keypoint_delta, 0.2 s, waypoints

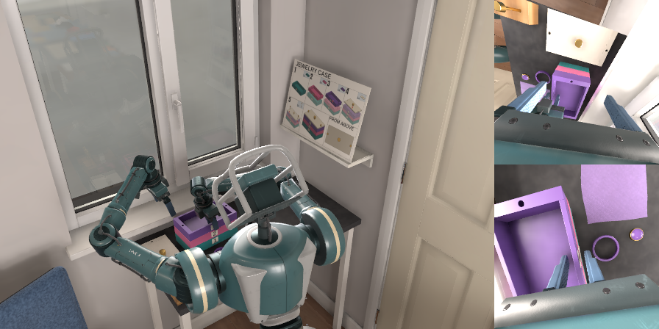R -162 1138 1409, 19 97 14, 61 0 -80, 30. L -333 1008 1368, 20 97 15, -61 0 80, 109. Base. Camera 1240, -1 52 85, 100 2 0

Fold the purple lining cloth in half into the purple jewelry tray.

R500480499499499500499499500 L507503495502500496497500503 B500500500
